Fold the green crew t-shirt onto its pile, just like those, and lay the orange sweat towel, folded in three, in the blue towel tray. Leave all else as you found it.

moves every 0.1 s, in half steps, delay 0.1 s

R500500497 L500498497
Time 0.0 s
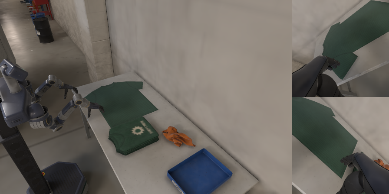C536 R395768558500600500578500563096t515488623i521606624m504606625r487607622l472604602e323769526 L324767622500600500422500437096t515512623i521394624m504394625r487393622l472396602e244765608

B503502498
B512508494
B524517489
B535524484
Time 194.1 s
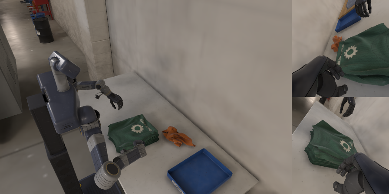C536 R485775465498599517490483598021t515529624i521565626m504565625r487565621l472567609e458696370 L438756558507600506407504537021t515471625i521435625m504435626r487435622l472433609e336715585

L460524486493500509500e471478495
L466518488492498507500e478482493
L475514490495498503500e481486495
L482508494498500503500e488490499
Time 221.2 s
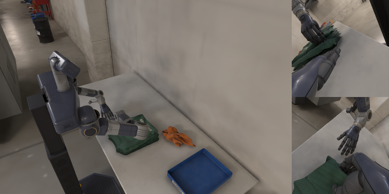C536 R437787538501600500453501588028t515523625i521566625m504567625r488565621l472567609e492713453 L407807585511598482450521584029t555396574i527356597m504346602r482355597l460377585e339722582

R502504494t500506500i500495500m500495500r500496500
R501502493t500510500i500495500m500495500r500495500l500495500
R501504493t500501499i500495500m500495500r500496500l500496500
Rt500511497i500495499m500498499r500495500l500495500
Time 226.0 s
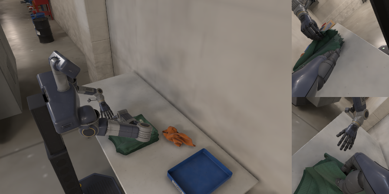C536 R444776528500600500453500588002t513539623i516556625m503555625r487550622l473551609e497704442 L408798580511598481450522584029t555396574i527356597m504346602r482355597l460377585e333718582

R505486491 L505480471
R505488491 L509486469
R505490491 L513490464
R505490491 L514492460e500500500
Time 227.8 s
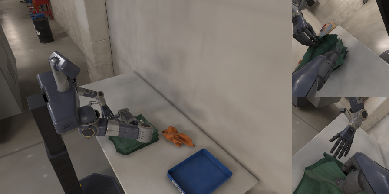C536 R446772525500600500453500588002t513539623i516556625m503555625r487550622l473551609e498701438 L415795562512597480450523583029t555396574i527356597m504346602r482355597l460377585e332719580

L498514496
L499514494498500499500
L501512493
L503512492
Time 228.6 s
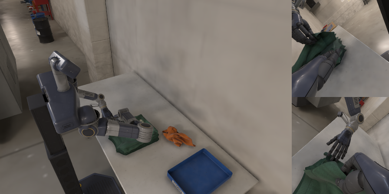C536 R446772525500600500453500588002t513539623i516556625m503555625r487550622l473551609e498701438 L416800559513597479450525583030t555396574i527356597m504346601r482355597l460377585e334723579

L508500483m500501501e508498506
L508500486
L510500487m500501501
L508498486m500501501
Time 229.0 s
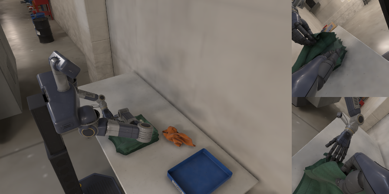C536 R446772525500600500453500588002t513539623i516556625m503555625r487550622l473551609e498701438 L418800557512597479450525583029t555396574i527356597m504346601r482355597l460377585e335723580

L507498488
L506500489
L503500492
hold
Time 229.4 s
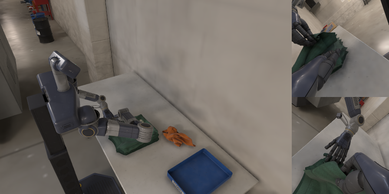C536 R446772525500600500453500588002t513539623i516556625m503555625r487550622l473551609e498701438 L420800555513597479450525583029t555396574i527356597m504347602r482355597l460377585e336724580

hold
hold
L501496498
L500494500
L496490505
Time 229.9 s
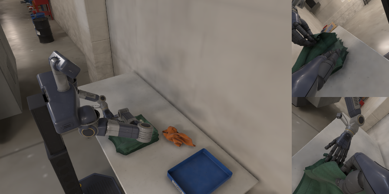C536 R446772525500600500453500588002t513539623i516556625m503555625r487550622l473551609e498701438 L420800555512597479450525583029t555396574i527356597m504347602r482355597l460377585e336723580

L497490508
L495492509
L494496511m500499500
L492500514
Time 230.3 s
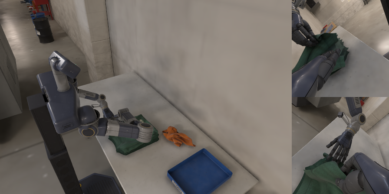C536 R446772525500600500453500588002t513539623i516556625m503555625r487550622l473551609e498701438 L419798557512597479450524583029t555396574i527356597m504347602r482355597l460377585e335722580

L492500514
L494500511
L495502506
L498508503
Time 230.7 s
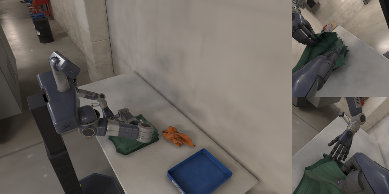C536 R446772525500600500453500588002t513539623i516556625m503555625r487550622l473551609e498701438 L418799560512597479450524583029t555396574i527356597m504346602r482355597l460377585e334722580

L497510500
L498510499
L498508499e506500505
L498506499m500501500
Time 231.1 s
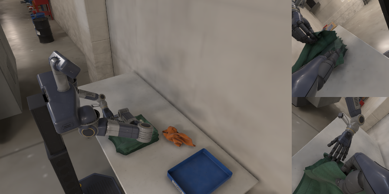C536 R446772525500600500453500588002t513539623i516556625m503555625r487550622l473551609e498701438 L418801560513597479450525583030t555396574i527356597m504345601r482355597l460377585e335723580

hold
Lm500502501
Lm500501500
Lm500501499
Lm500501499r500501501
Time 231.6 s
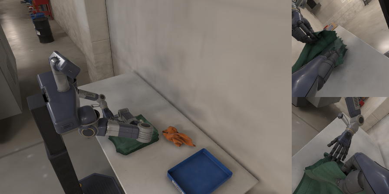C536 R446772525500600500453500588002t513539623i516556625m503555625r487550622l473551609e498701438 L418801560513597478450526583030t555396574i527356597m504346601r482355597l460377585e335723580

Lm500501498
Lr500501502
Lm500500497
Lm500500499
Lm500499498
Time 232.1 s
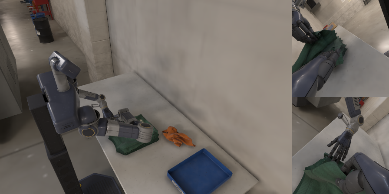C536 R446772525500600500453500588002t513539623i516556625m503555625r487550622l473551609e498701438 L417801560513597479450525583030t555396574i527356597m504345597r482354597l460377585e335723580

Lm500499499
hold
Lm500499501r500502502
Lm500500502
Lm500501503
Lm500504505r500502502
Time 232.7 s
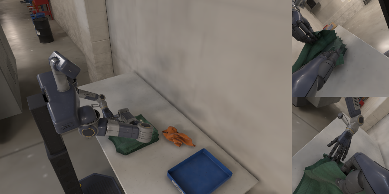C536 R446772525500600500453500588002t513539623i516556625m503555625r487550622l473551609e498701438 L417801560513597479450525583031t555396574i527356597m504343597r482355597l460377585e335723580

Lm500504505
L500500497m500504505
hold
Lm500503504r500502502
Lm500503504
L500502497
L502502494m500504504
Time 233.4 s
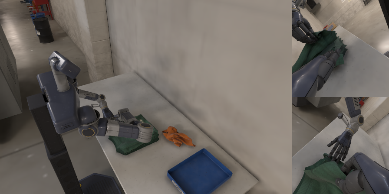C536 R446772525500600500453500588002t513539623i516556625m503555625r487550622l473551609e498701438 L418801560513597478450525583030t555396574i527356597m504346601r482355597l460377585e335723580

L503502492
L505502491
L507502488
L508502486
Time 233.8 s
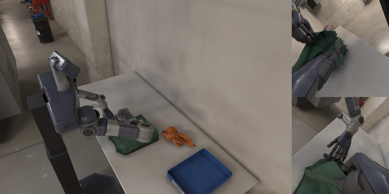C536 R446772525500600500453500588002t513539623i516556625m503555625r487550622l473551609e498701438 L419801559513597478450526583029t555396574i527356597m504347602r482356598l460377585e335724580

L505502487
L504502488
L503502490
L505502491m500502502r501500501
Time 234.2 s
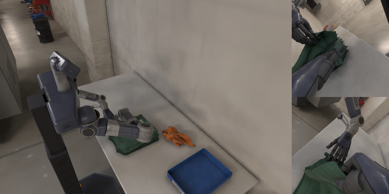C536 R446772525500600500453500588002t513539623i516556625m503555625r487550622l473551609e498701438 L420801557513597478450526583029t555396574i527356597m504347602r482356598l460377585e336724580

hold
hold
Lr500501501
Lm500501502
Lr500501500
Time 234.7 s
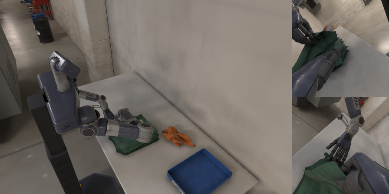C536 R446772525500600500453500588002t513539623i516556625m503555625r487550622l473551609e498701438 L420801557513597478450526583029t555396574i527356597m504347602r483355598l460377585e336724580

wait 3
Lr499501501
hold
L501502493
L503502490
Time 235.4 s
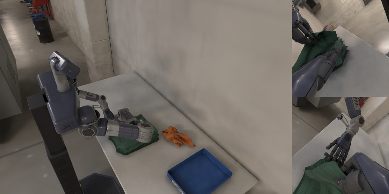C536 R446772525500600500453500588002t513539623i516556625m503555625r487550622l473551609e498701438 L420801556513597478450525583029t555396574i527356597m504346602r482355597l460377585e336724580

L505502487
L508502486m500503502
L508502486
L508502483
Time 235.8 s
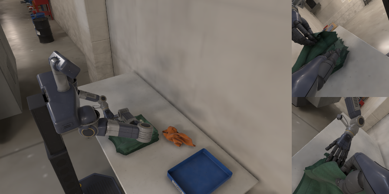C536 R446772525500600500453500588002t513539623i516556625m503555625r487550622l473551609e498701438 L422801554513597478450526583029t555396574i527356597m504347602r482356597l460377585e337725580

L508502483r500500501
L508502483
L507500485m500502503e511496509
L505500487e511494509
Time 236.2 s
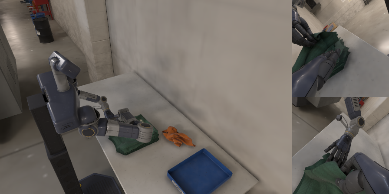C536 R446772525500600500453500588002t513539623i516556625m503555625r487550622l473551609e498701438 L424801552513597478450526583029t555396574i527356597m504347602r482355597l460377585e338725580

L505502491
L503502492m500501502
hold
hold
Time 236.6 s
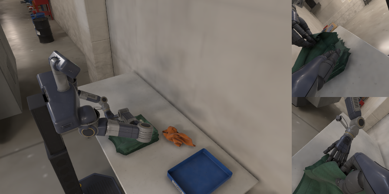C536 R446772525500600500453500588002t513539623i516556625m503555625r487550622l473551609e498701438 L424801551513597478450525583029t555396574i527356597m504346602r482355598l460377585e339725580

hold
Lr501501501
R498500499
R497502500
R495506503
R492512507
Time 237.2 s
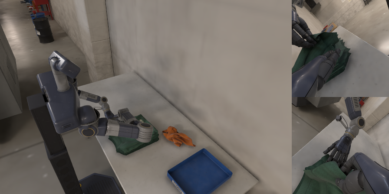C536 R446772526500600500453500588002t513539623i516556625m503555625r487550622l473551609e498701439 L424801550513597478450525583029t555396574i527356597m504346602r483355598l460377585e339725580

R491514508 Lm501502502
R490514510 Lr500501500
R490514510
R491514508
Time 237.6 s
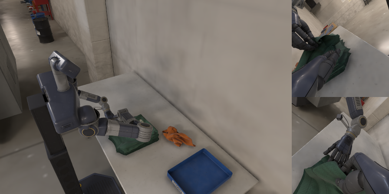C536 R444776529500600500453500588002t513539623i516556625m503555625r488550622l473551609e497704442 L424801550513597478450525583029t555396574i527356597m504347602r483356597l460377585e339725580

R494512508e498504516 Lm500502502
R493508505 Lr500500501
R495506503
hold
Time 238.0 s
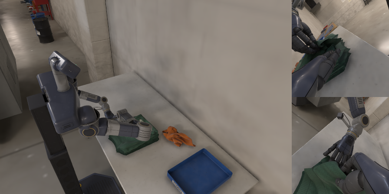C536 R442778530500600500453500588002t513539623i516556625m503555625r488550622l473551609e496705445 L424801550513597478450525583029t555396574i527356597m504347602r482355597l460377585e339725580

hold
hold
hold
L498496499503500502500
L498488499505500504500
